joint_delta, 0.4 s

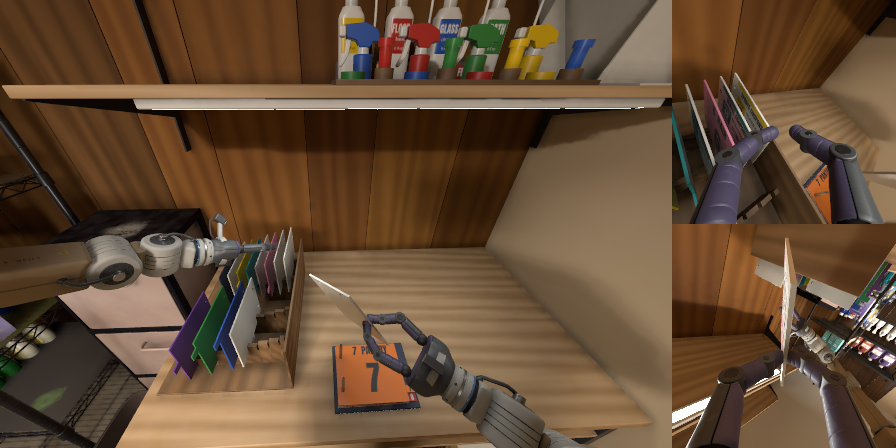R joints 20 51 -75 125 28 1 -79, 369 -80 1108, 65 76 10, -68 63 -37, 0, tips 0 -6 145, 0 7 146. L joints 96 43 -122 85 4 9 -146, 598 169 1119, 59 -69 -41, -52 -72 47, 11, tips 0 14 146, 0 -14 146. Torso joints 612. Base. Head -2 32. Camera 105 -2 1503, 85 -3 -53, -3 -100 0

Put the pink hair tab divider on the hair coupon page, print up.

R424464455465600474109501t500526483i500462472 L576267478337178320666499t500500500i500500500 B500500500 E501500
